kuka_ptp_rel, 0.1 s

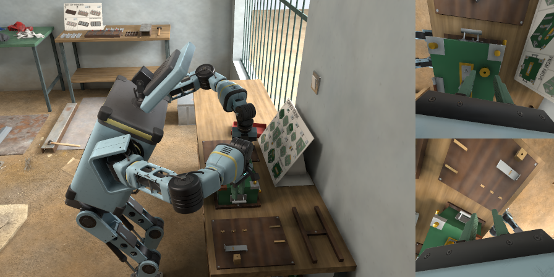R joints 132 48 -100 108 -80 88 99, 486 -235 172, -1 0 -100, -65 -76 0, 32. L joints 137 20 -113 88 -71 76 148, 541 88 153, 1 1 -100, 100 -6 1, 40. Torso joints 400. Base. Camera 352 -1317 1089, 1 85 -52, 100 -2 0

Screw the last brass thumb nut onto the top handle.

R: PTP_REL {A1 -0.01, A2 -0.03, A3 0.00, A4 -0.05, A5 0.00, A6 0.00, A7 -0.02}
L: PTP_REL {A1 -0.74, A2 -0.14, A3 -0.32, A4 0.00, A5 -0.60, A6 -0.69, A7 0.19}
